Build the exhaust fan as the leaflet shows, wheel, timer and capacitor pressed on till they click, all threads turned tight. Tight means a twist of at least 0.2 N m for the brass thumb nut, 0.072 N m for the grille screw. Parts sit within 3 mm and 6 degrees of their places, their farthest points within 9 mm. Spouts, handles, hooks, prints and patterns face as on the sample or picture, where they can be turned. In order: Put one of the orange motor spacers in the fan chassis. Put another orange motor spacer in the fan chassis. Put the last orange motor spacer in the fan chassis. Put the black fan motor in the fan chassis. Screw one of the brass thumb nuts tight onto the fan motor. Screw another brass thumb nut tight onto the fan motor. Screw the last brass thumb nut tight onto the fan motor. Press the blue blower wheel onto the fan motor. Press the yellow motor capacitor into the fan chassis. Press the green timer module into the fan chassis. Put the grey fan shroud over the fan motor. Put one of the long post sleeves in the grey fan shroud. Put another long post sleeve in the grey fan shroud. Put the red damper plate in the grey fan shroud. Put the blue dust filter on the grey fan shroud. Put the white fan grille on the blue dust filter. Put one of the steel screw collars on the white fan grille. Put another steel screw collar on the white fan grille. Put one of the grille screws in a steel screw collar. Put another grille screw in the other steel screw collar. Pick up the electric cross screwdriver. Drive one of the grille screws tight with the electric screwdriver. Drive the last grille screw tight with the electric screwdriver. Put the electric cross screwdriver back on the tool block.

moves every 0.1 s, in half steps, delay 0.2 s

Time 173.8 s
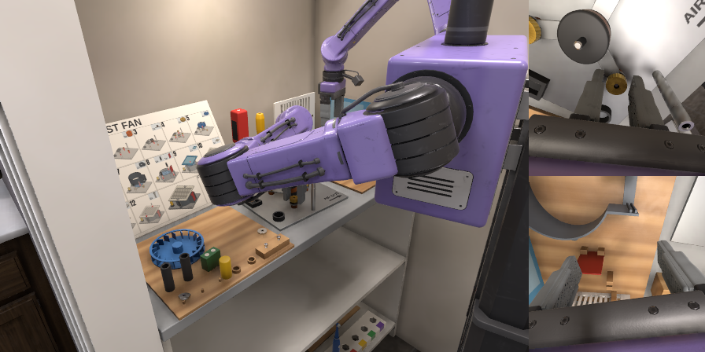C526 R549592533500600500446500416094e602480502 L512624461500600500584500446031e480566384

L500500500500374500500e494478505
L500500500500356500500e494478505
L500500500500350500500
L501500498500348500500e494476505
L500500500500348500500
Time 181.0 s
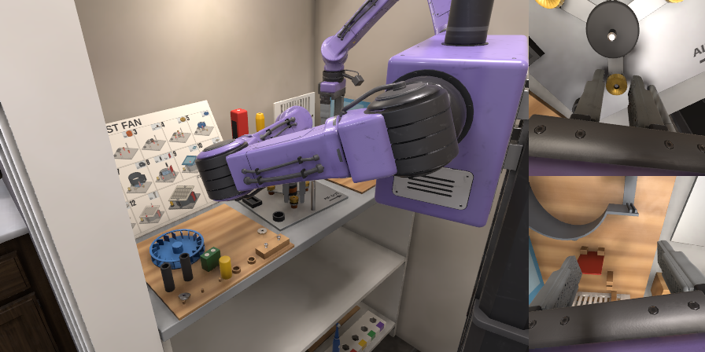C526 R549592533500600500446500416094e602480502 L512625462500600500600500501032e480563385

L501500498500348500500e495478504
L500498500500348500500
L500500500500348500500e495474507
L500500500502348501500e495474507
L500500500500348500500e497476505
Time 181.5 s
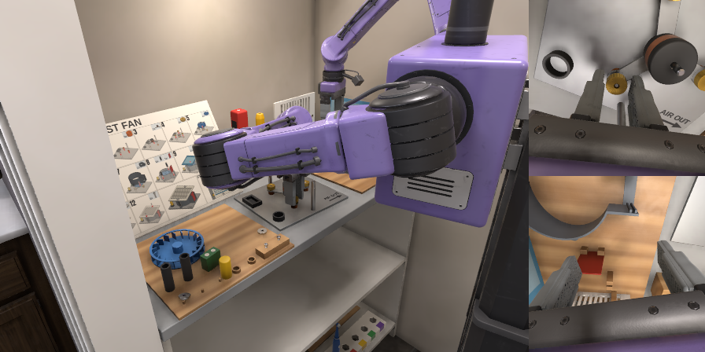C526 R549592533500600500446500416094e602480502 L512625462500600500550500587032e479559386

L500498500500348500500e497472508
L498500499500348500500e497472505
L498500499500348500500
L500500500500348500500e499470509
L500498500500348500500e498470506
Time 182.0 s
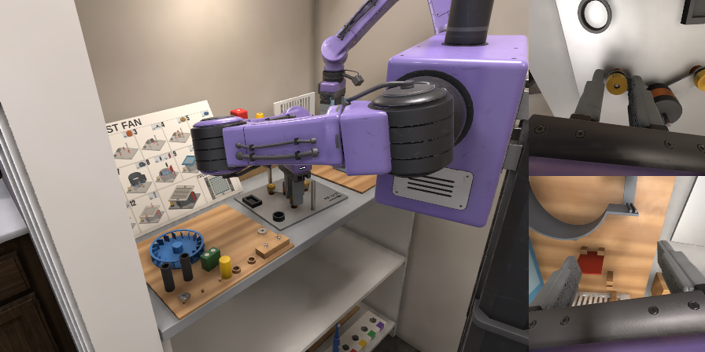C526 R549592533500600500446500416094e602480502 L512625462500600500450500586032e478553387

L500498500500348500500
L501500498500348500500e500468507
L500500500502348501500e502468511
L501500498500348500500
L500500500500348500500e503466510
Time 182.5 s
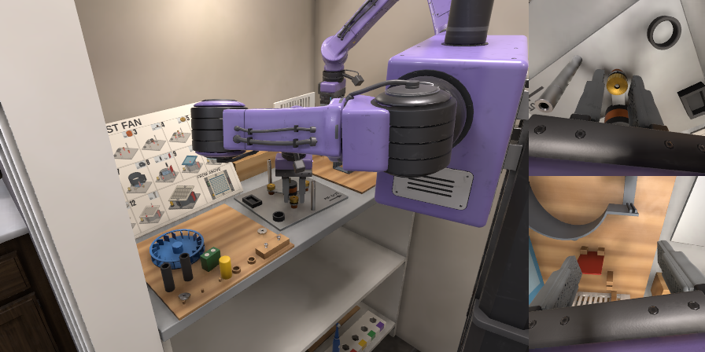C526 R549592533500600500446500416094e602480502 L512625462500600500400500500032e478547389

L500498500500348500500e503464510
L500500500500348500500e504468508
L500500500500348500500
L500500500502352501500e506466509
L500500500502378501500
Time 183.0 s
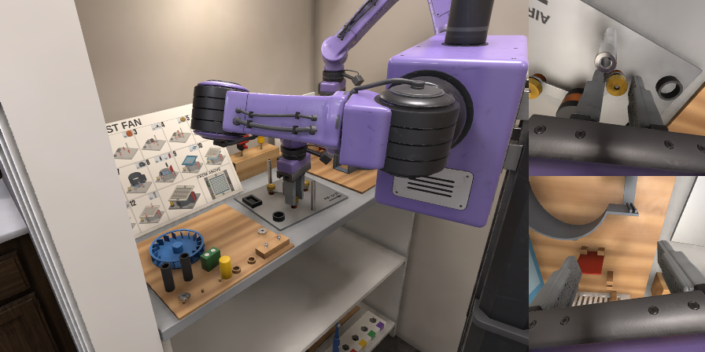C526 R549592533500600500446500416094e602480502 L512625462500600499450499413032e479540391

L501500498500410500500
L500500500500448500500
hold
hold
L500500500500498500468
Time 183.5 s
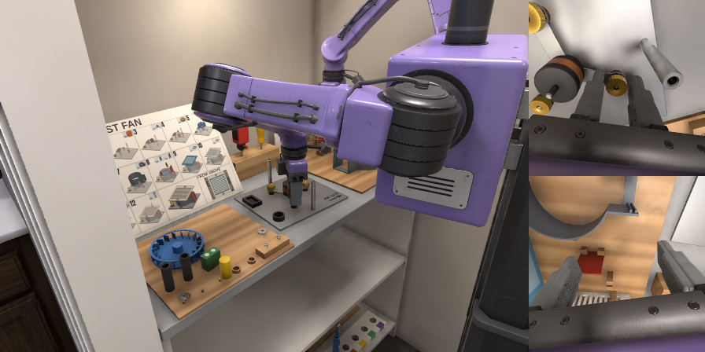C526 R549592533500600500446500416094e602480502 L512625462500600499518499402032e480534393

hold
hold
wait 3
L500500500500544500500e494514491
L500500500500588500500
L500500500500626500500e490534486
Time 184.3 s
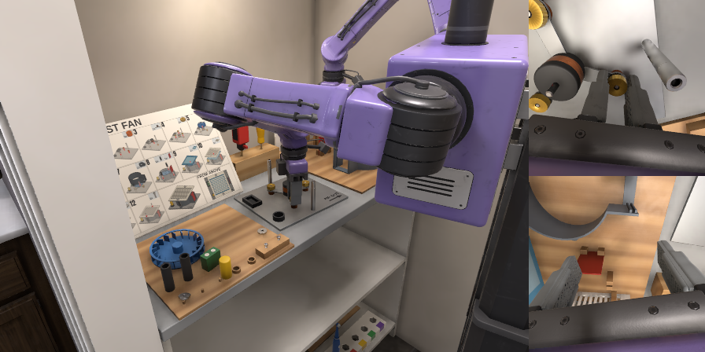C526 R549592533500600500446500416094e602480502 L512625462500600499520499402023e480534393

L500500500500638500500e489536487
L500500500500644500500e492542484
L500500500498644499500
L500500500498644499500e495538487
L500500500498644499500
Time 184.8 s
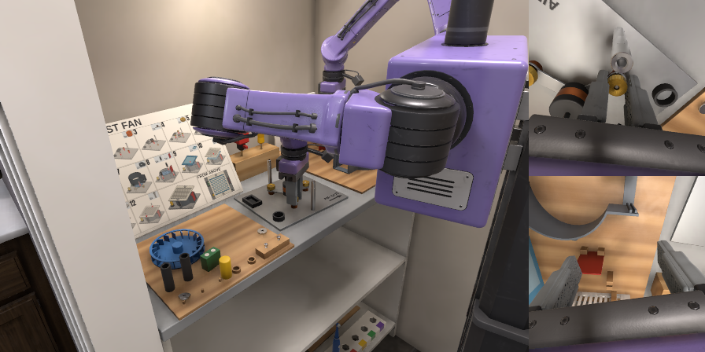C526 R549592533500600500446500416094e602480502 L512625461500600500447500415023e479540391

L500500500500646500500e496536488
L500500500500646500500
L502500501500646500500e500534493
L502498501500644500500
L502498501500644500500e501536491
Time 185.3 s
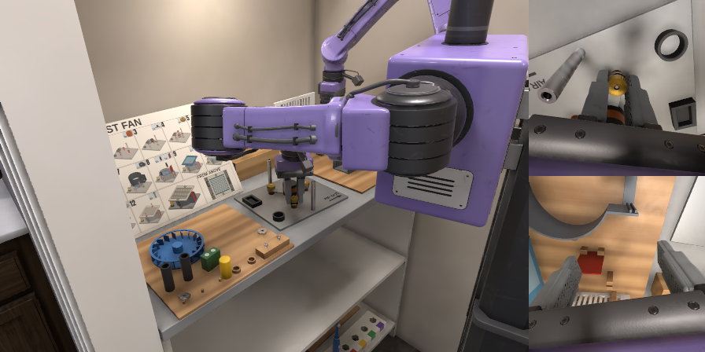C526 R549592533500600500446500416094e602480502 L512625461500600500400500498023e478546389

L502498501500644500500
L502498501500646500500e501530491
L502498501500646500500e503530492
L503498500500646500500
L503498500500644500500e503528492
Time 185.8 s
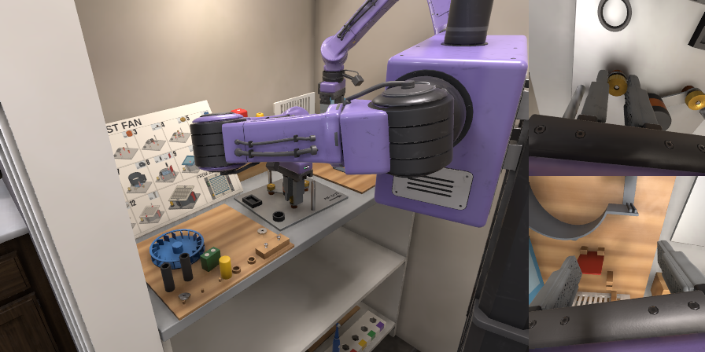C526 R548592533500600500446500416094e602480502 L512625461500600500444500583023e478552387

L503498500498644499500e505528493
L503498500498644499500
L503498500498646499500e505526493
L503498500500646500500
L503498500500646500500e506528495
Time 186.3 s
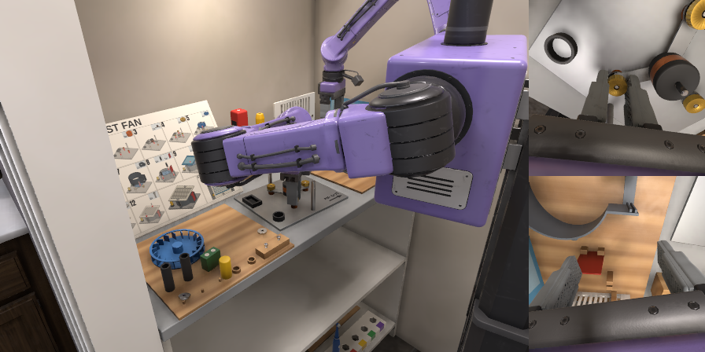C526 R548592534500600500446500416094e602480502 L512625462500600500539500592023e478558386

L501498498500646500500
L501498498500644500500e506526495
L501498498500644500500e508526496
L501498498500644500500
L501498498500638500510e508522496
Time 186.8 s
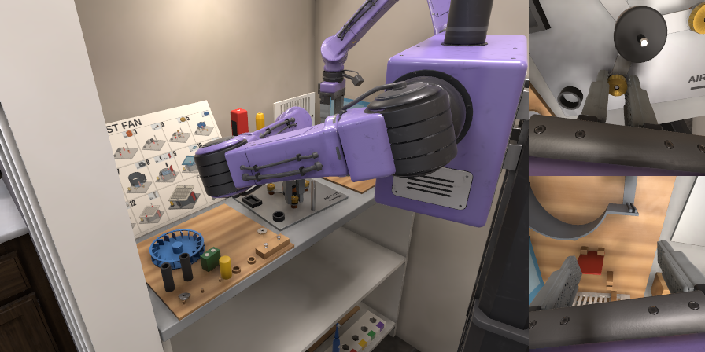C526 R549592534500600500446500416094e602480502 L512625462500600500599500517023e479562385

L501498498500602500508
hold
L500500500499524502500
L500500500499500502500
L500500500500456500500e497494500
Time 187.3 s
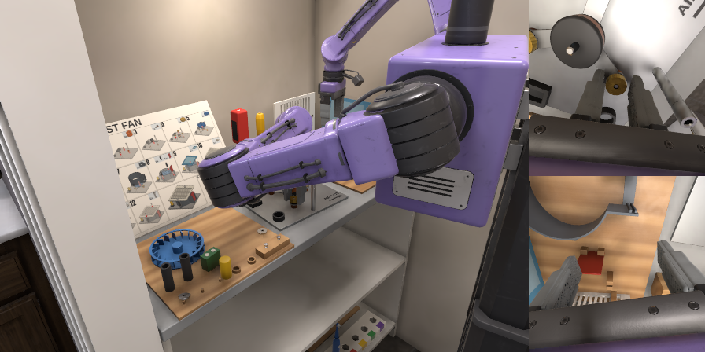C526 R549592533500600500446500416094e602480502 L512625461500600500580500440031e481566384

L500500500500408500500e496488502
L498500499500372500500
L500500500500356500500e494478505
L500500500500350500500e494478505
L500500500500348500500
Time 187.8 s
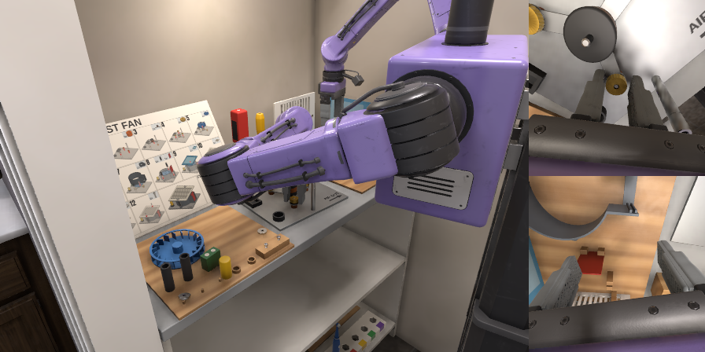C526 R549592533500600500446500416094e602480502 L512625462500600500596500471031e480565385

L500498500502348501500e494476505
L500500500502348501500
L501500498502348501500e495478504
L501500498500348500500
L500498500500348500500e497478505
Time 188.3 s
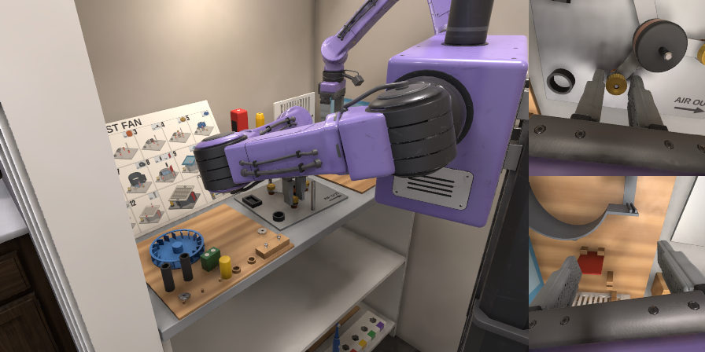C526 R549592533500600500446500416094e602480502 L512625462500600500574500567031e479560386

L500500500500348500500
L500500500500348500500e497476505
L498500499500348500500
L500498500502348501500e497472505
L500498500502348501500
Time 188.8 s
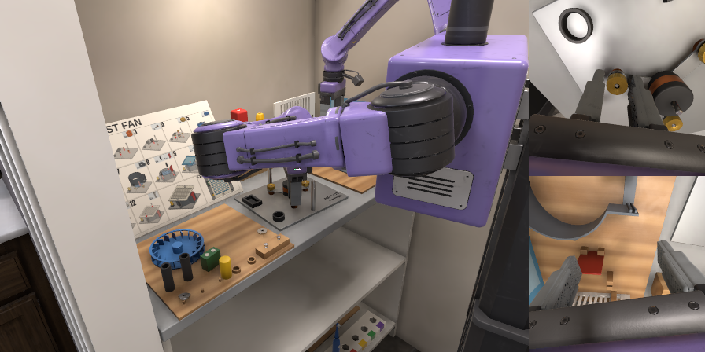C526 R549592533500600500446500416094e602480502 L512625462500600499479501598031e478554387

L501500498500348500500e498470506
L500500500501348498500e500474507
L500500500501348498500
L500500500500348500500e501472508
L500500500500346500500
